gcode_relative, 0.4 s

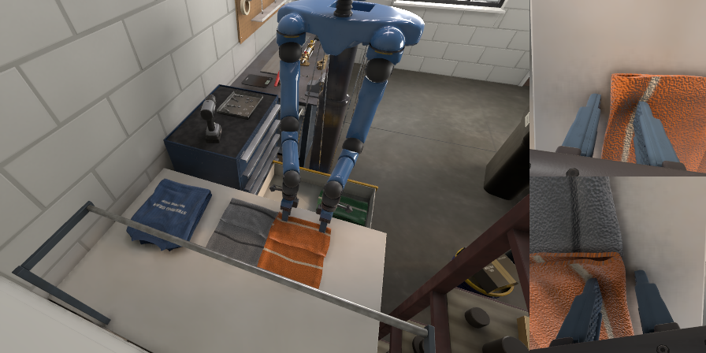R 631 43 838, 21 3 -98, -97 -12 -21, 37. L 608 223 838, 20 3 -98, 97 12 21, 37. Base. Camera 1305 305 1902, -59 -33 -74, -47 88 -2

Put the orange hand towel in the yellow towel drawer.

T1 G91 G1 X3.0 Y0.7 Z-0.9 A0.0 B0.3 C0.0 S27.6
T2 G91 G1 X3.6 Y0.4 Z0.2 A0.4 B0.2 C0.0 S27.5
